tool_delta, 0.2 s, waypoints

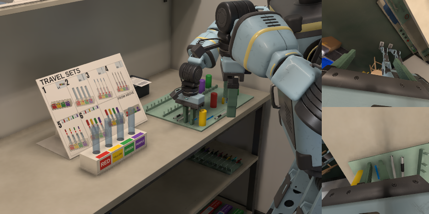R 120 787 1676, 0 100 0, -79 0 62, 20. L 169 426 1016, 0 100 0, 6 0 100, 110. Base. Camera 807, 0 40 92, 100 -1 0

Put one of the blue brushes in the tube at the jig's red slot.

R500500501500500500480 L500500500
